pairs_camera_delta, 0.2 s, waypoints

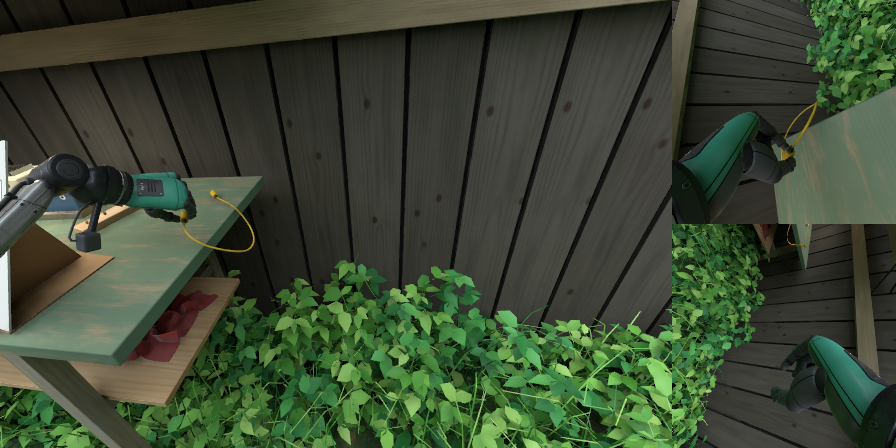R 517 15 301, 45 33 83, -81 -25 53, 16, tips 15 25 124, 15 69 125, 6 43 74, -10 40 66, -22 39 60. L -325 -16 636, -12 33 94, -95 23 -20, 4, tips 16 -33 124, 16 -59 126, 7 -44 65, -10 -43 58, -22 -41 52. Base. Head 17 15. Camera 359, -9 -84 -54

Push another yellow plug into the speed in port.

R: position x=+0 y=+0 z=+1 thumb thumb_x=+0 thumb_y=+0 thumb_z=+0 index index_x=+0 index_y=+0 index_z=-1 middle middle_x=+0 middle_y=+0 middle_z=+0 ring ring_x=+0 ring_y=+0 ring_z=+0 little little_x=+0 little_y=+0 little_z=+0 | L: position x=+37 y=-3 z=-1 rotation rx=+0.1 ry=+2.4 rz=+1.3 grip=-4 thumb thumb_x=-1 thumb_y=-7 thumb_z=-2 index index_x=+1 index_y=+7 index_z=-2 middle middle_x=+0 middle_y=+0 middle_z=+0 ring ring_x=+0 ring_y=+0 ring_z=+0 little little_x=+1 little_y=+1 little_z=+0 | base forward=+11 left=+4 turn_left=+2.3 | head pan=-0.9 tilt=+0.6
